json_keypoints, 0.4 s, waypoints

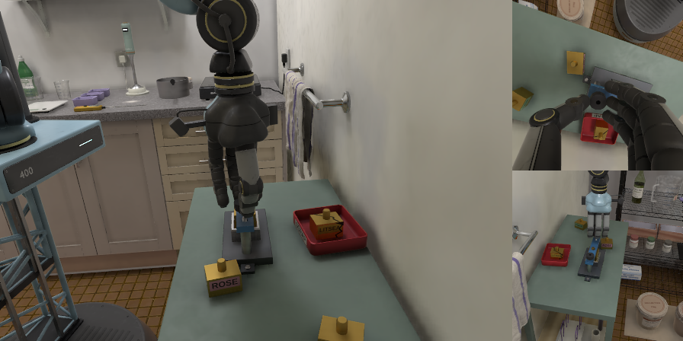R 672 -129 126, 0 1 -100, -48 88 1, 27, tips 0 -25 176, 30 20 178, 0 25 179, -30 20 178. Camera 819 -663 403, -21 90 -38, 98 20 -5
{"arm": {"points": [672.0, -129.6, 246.4, 683.1, -149.7, 126.2, 660.4, -108.3, 126.5], "thumb": [0.0, -25.3, 176.2], "index": [30.3, 19.9, 177.7], "middle": [0.0, 25.2, 179.1], "ring": [-30.3, 20.5, 177.8]}}

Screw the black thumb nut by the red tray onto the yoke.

{"arm": {"points": [672.3, -129.5, 235.2, 679.8, -143.1, 115.1, 664.3, -114.7, 115.2], "thumb": [0.0, -21.9, 174.9], "index": [30.3, 19.3, 177.8], "middle": [0.0, 20.2, 177.2], "ring": [-30.3, 21.5, 177.8]}}
